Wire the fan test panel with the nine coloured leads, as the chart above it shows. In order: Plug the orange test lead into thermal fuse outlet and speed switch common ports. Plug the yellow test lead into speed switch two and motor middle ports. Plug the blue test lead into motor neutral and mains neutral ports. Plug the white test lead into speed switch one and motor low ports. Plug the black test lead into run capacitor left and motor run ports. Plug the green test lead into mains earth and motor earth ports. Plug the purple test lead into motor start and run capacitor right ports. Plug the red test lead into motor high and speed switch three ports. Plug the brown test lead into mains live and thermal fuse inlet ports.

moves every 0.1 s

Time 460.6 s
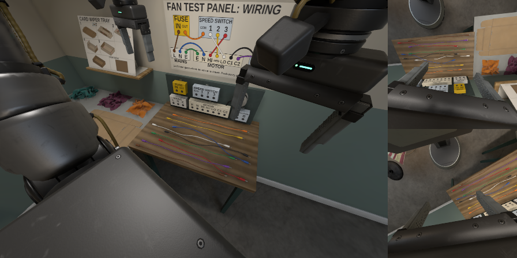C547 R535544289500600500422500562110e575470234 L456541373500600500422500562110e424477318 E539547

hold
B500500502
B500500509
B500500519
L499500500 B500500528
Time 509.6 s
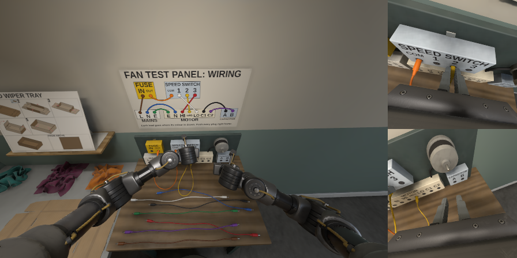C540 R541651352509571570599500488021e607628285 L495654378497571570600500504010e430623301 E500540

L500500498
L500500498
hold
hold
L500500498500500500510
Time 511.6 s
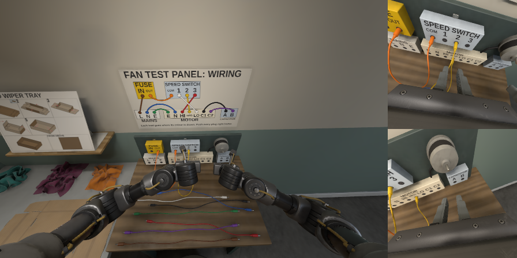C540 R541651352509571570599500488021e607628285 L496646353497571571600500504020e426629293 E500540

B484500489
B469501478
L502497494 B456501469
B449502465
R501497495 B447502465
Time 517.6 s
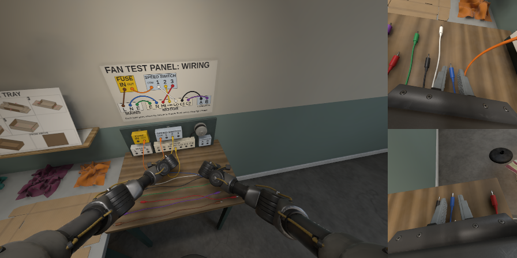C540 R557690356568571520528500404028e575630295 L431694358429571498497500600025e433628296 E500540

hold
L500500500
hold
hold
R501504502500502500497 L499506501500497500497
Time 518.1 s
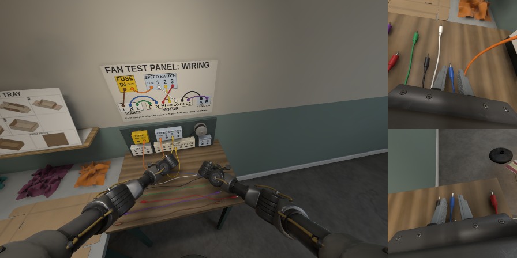C540 R557690357568571520528500404028e575630295 L431694359429571498497500600025e434628296 E500540

R501508504500504500494 L498511502500495500500
R501511505500504500500 L499510501
R501513504500503500500 L500507500
R501511502500502500500
R499508500
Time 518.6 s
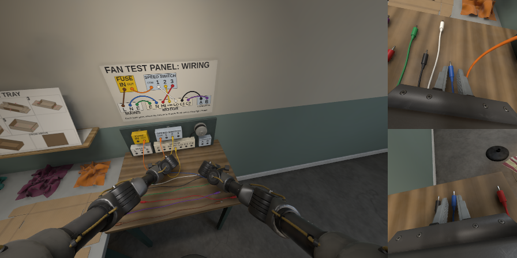C540 R558696359569571515522500402022e568630296 L430698359430571495492500600022e438626298 E500540

R500506499
R500505499
R500503500
hold
hold
R500500500500500500478 L500500500500499500477
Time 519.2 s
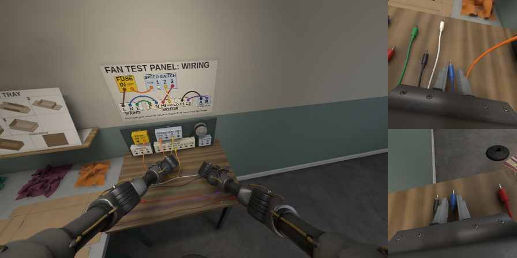C540 R558698358569571516522500403022e567630295 L430698359430571495493500600022e438626298 E500540

hold
L501500500
hold
hold
hold
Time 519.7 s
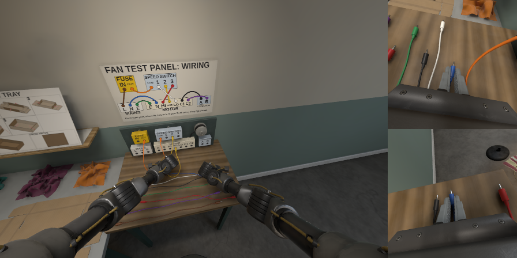C540 R558698358569571516522500403011e567630295 L430698359430571494492500600010e439626298 E500540

hold
hold
hold
R499493498 L502493499
R498486498500498500500 L503486499500502500500
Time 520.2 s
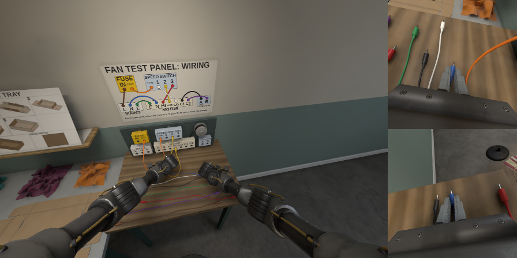C540 R558697358569571516522500403011e568630295 L431697359430571494492500600010e438626298 E500540

R496482501500492500500 L503482498500507500500
R495482504500486500500 L503482497500512500500
R495484506500482500500 L504484497499515500500
R495486507500480500500 L504486498499517500500
R495487508500480500500 L504487498500517500500
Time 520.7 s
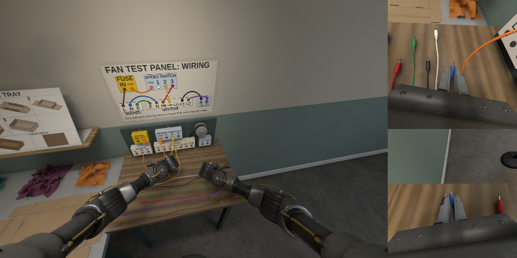C540 R555688360563571533546500411011e579629295 L433688358431571510514500599010e425630293 E500540

R495487508500480500500 L503487498500517500500
R495485508500480500500 L503486498500517500500
R494483508500481500500 L503484498500517500500
R492480508500481500500 L503481497500517500500e473495495
R491477508500480500500 L502478496500518500500
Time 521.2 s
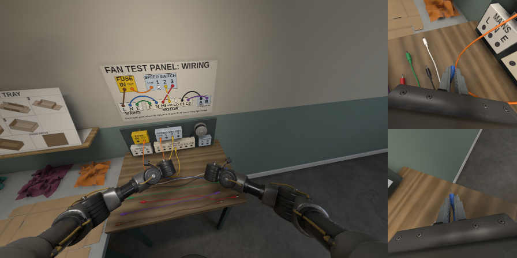C540 R552679365547571553575500434011e591626296 L435680357437571532545500589010e411629289 E500540

R490475509500480500500 L501475495500518500500
R488472510500481500500 L501472495500518501500
R487468510500481500500 L501468495500519501500
R485467509500481500500 L501467494500519500500
R483468507500482500500 L502469495500519500500
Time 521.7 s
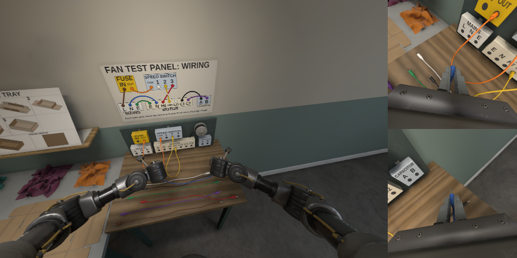C540 R545664369525571566594500465011e598624295 L436664354452571551573500568010e397626283 E500540

R480471505500484500500 L504471497500519500500
R476476503501487501500 L508476501500520500500
R472482500501489501500 L511481504500520500500
R468487497500492500500 L514486507500520500500
R464491494500494500500 L518491510500519500500
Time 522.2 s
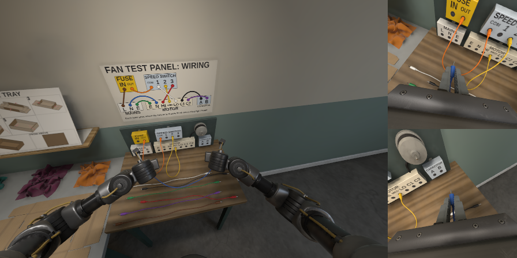C540 R531652370508571570599500488011e592628293 L440652355474571565593500537010e393629275 E500540

R461495492 L521495512501519500500
R459499490500498500500 L523497514501520500500
R458500489 L524498514500520500500
R460500490 L522498513500519500500
R467500491500499500500 L518498511501515500500
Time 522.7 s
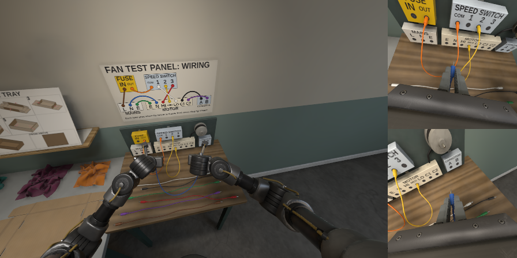C540 R510651365506571571600500491011e578626300 L452650362499572570600500502010e416644264 E500540

R477499493 L513499508501511500500
R487500496
L502500501500502500500
L500499500
hold
